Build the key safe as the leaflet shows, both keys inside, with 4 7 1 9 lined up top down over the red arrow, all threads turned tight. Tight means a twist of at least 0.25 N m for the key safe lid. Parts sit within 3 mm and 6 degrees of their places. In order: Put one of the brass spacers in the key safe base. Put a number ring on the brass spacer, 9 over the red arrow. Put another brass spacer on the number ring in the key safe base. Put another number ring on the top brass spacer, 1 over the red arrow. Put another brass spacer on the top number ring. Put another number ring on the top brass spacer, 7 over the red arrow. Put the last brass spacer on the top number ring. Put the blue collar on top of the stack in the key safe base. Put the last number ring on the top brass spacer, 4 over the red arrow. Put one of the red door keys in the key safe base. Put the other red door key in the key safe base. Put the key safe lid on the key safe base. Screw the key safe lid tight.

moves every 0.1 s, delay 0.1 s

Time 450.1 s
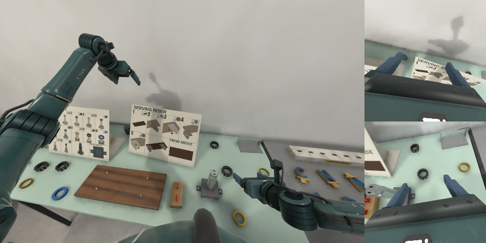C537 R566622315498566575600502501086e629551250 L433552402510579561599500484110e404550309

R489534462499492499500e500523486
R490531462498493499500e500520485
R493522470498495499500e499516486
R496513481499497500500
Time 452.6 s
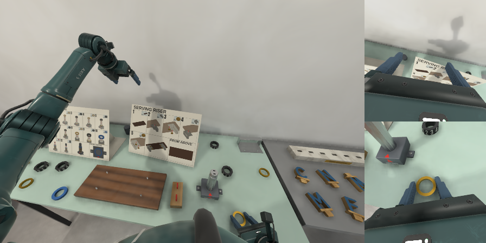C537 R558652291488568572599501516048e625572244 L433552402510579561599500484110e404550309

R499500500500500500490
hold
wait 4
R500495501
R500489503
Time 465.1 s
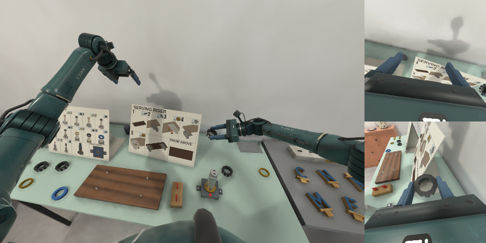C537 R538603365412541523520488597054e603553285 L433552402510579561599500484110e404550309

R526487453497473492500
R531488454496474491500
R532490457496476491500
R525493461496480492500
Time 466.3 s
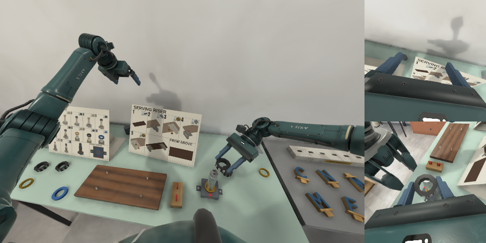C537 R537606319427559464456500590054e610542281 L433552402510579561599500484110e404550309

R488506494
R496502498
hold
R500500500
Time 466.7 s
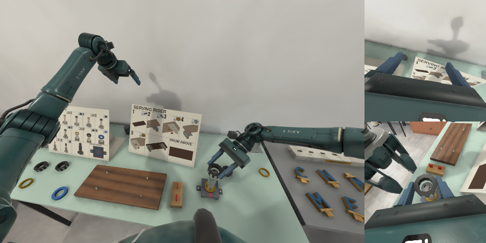C537 R531609316427559464456500590054e608542282 L433552402510579561599500484110e404550309

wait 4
R500503500
R500507501
R500514501
R500520500
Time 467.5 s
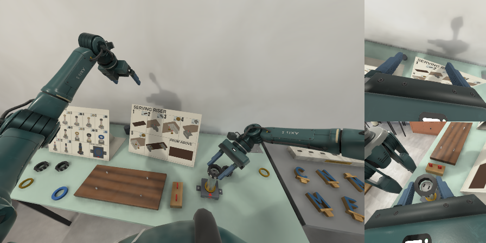C537 R531611317427559464456500590054e608543282 L433552402510579561599500484110e404550309

R499526499
R500531500
R500538499e490522504
R499541499e487524505
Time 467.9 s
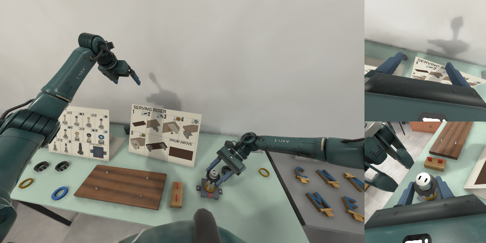C537 R531624317427559464456500590054e606550283 L433552402510579561599500484110e404550309

R499539498e487524504
R499533498e489522502
R499523498e491516502
R499513498
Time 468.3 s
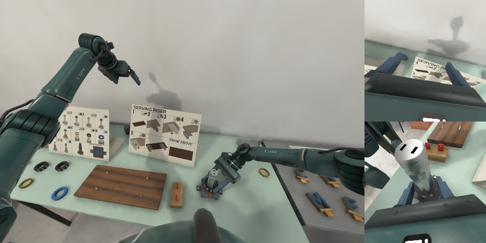C537 R531639317427559465456500590054e600561285 L433552402510579561599500484110e404550309

R499505498
R499503498
hold
hold
R499503498499500500524
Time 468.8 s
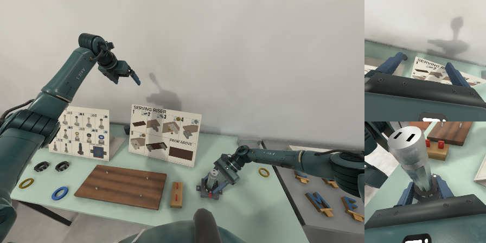C537 R531641317427559465456499590054e599563285 L433552402510579561599500484110e404550309

hold
hold
hold
hold
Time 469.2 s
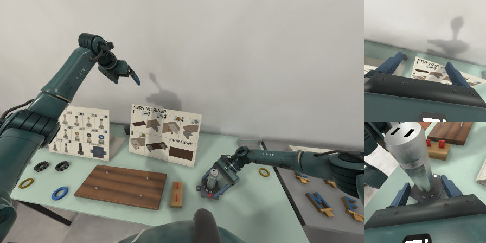C537 R530642316427558465456500590078e599563285 L433552402510579561599500484110e404550309

hold
R501500500
R503500501500502499500
R506500503500506499500
R511500505500511500500
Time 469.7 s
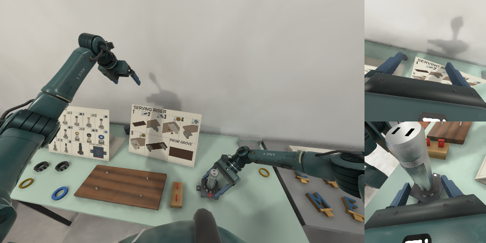C537 R531642317427559466458500591078e599563285 L433552402510579561599500484110e404550309

R515500506500515500500
R518500508500517499500
R519500509500518499500
R520500509500519500500
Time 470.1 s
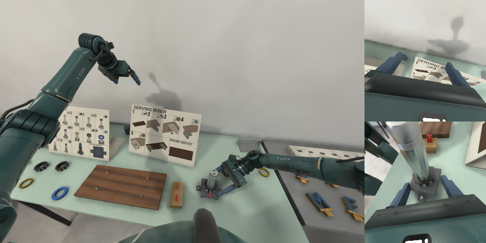C537 R538642320421560484480501598078e607562279 L433552402510579561599500484110e404550309

R520500509500519500500
R521500509500519499500
R520500508500518499500e515493484
R520500508500518500500
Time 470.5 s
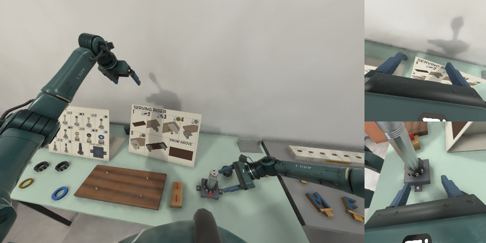C537 R547642324420560507509501600078e616561270 L433552402510579561599500484110e404550309

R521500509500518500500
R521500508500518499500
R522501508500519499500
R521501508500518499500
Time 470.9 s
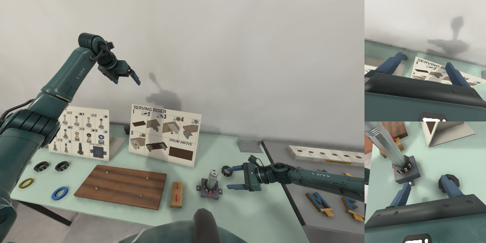C537 R557642327426561528536501593078e621559263 L433552402510579561599500484110e404550309

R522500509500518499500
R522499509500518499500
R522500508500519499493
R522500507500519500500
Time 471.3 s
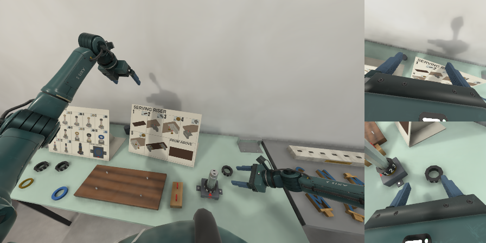C537 R567642331437562547561501579078e625559255 L433552402510579561599500484110e404550309

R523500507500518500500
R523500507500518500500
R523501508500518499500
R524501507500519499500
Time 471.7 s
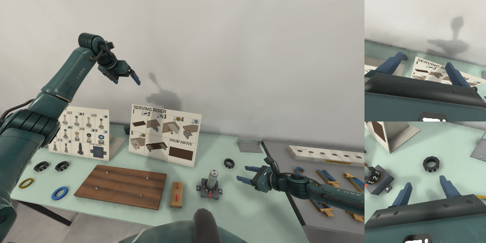C537 R577642334453562563581501559071e627560249 L433552402510579561599500484110e404550309

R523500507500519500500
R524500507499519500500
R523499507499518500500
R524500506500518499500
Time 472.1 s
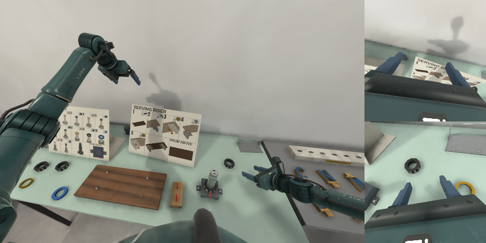C537 R587642337473563573594501534071e628561245 L433552402510579561599500484110e404550309

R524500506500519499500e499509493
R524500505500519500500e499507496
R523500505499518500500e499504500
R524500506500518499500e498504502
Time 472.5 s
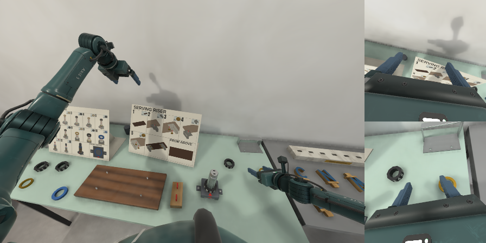C537 R598642339494564577600501507071e628564243 L433552402510579561599500484110e404550309

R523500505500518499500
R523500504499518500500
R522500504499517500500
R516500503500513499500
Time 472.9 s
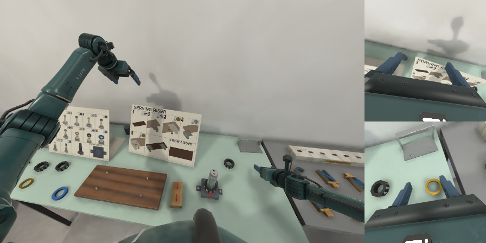C537 R608642341515565575598501480071e627565244 L433552402510579561599500484110e404550309

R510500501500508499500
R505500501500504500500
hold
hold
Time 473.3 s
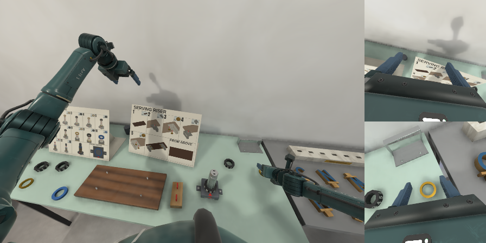C537 R612643342523565573595500469071e626566245 L433552402510579561599500484110e404550309

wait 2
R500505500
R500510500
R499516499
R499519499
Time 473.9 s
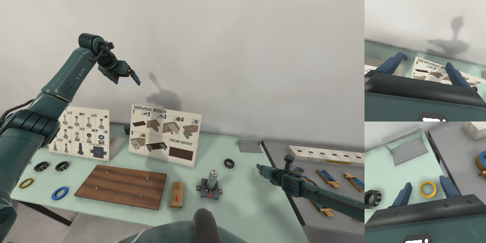C537 R612645342523565573595500469071e626568246 L433552402510579561599500484110e404550309

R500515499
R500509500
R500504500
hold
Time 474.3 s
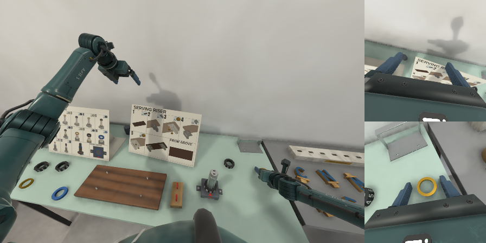C537 R612651342523565573595500469071e624571247 L433552402510579561599500484110e404550309

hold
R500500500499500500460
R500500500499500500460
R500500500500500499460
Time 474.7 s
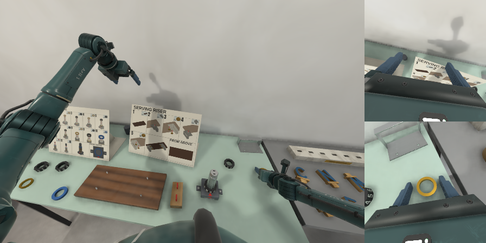C537 R612651342523565572595500469063e624571247 L433552402510579561599500484110e404550309

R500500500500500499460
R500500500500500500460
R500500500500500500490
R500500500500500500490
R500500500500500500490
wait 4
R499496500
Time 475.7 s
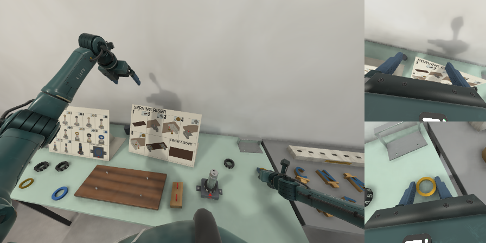C537 R612651342524565572595500469049e624571247 L433552402510579561599500484110e404550309

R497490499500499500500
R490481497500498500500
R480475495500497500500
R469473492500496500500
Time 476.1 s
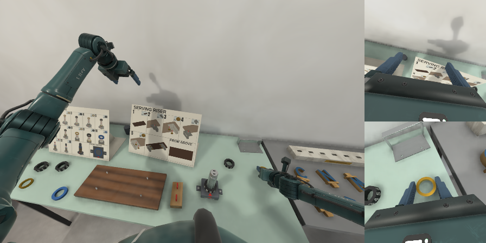C537 R608645341522565573596500471049e625569246 L433552402510579561599500484110e404550309

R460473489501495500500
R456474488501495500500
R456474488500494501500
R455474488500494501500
